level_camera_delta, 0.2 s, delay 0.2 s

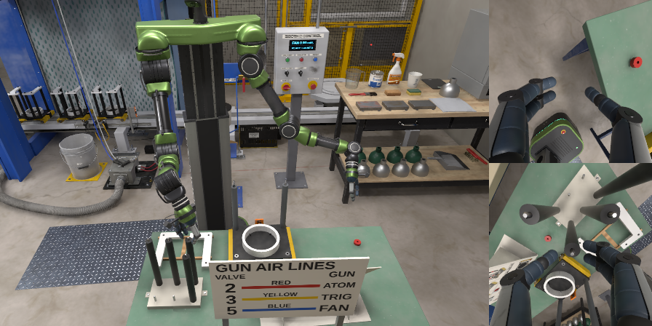R -223 926 876, 0 100 0, -76 0 65, 38, tips 0 -28 145, 12 27 146, -12 27 147. L 545 1116 1329, 16 94 -29, -42 -20 -89, 43, tips 0 31 145, 12 -30 146, -12 -30 146. Base. Camera 1221, -1 56 83, 100 2 0

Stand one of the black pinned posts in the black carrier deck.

R500533500500500500500t500500500i500500500m500499500 L500500500500500500501t500500500i500500500m500500500 B500500500
